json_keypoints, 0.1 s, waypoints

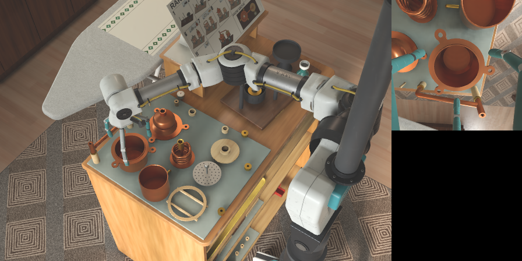R 682 23 121, 0 0 -100, 42 91 0, 142, tips 0 -77 199, 67 39 199, -67 39 200. Base. Camera -146 678 1615, 37 -45 -81, -81 -58 -4
{"arm": {"points": [682.2, 23.2, 241.3, 647.7, -50.3, 121.6, 715.8, 96.2, 121.0], "thumb": [0.0, -76.9, 199.3], "index": [66.9, 38.8, 199.5], "middle": [-67.0, 38.7, 199.6]}, "base": [0.0, 0.0, 0.000]}

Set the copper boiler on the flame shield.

{"arm": {"points": [683.0, 22.3, 216.0, 649.1, -51.3, 96.0, 717.4, 95.4, 95.9], "thumb": [0.0, -77.1, 199.3], "index": [67.2, 39.0, 199.4], "middle": [-66.6, 39.1, 199.5]}, "base": [-0.1, -0.1, 0.000]}
